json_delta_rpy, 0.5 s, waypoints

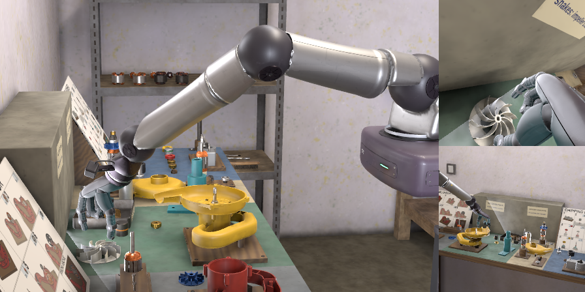R 702 -170 61, 0 0 -100, 68 -74 0, 45, tips 15 5 124, 16 87 125, 6 43 74, -10 40 66, -21 39 59. Base. Camera 684 1329 604, -16 -96 -23, -99 16 1

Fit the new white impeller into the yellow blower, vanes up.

{"arm": {"position": {"x": -2.0, "y": 3.3, "z": -42.7}, "rotation": {"roll": -0.1, "pitch": 0.1, "yaw": -1.3}, "thumb": {"thumb_x": 0.0, "thumb_y": 0.4, "thumb_z": 0.0}, "index": {"index_x": 0.0, "index_y": 0.2, "index_z": 0.0}, "middle": {"middle_x": 0.0, "middle_y": 0.0, "middle_z": 0.1}, "ring": {"ring_x": -0.1, "ring_y": 0.0, "ring_z": 0.0}, "little": {"little_x": 0.3, "little_y": 0.0, "little_z": 0.1}}, "base": {"forward": -0.1, "left": 0.0, "turn_left": 0.0}}
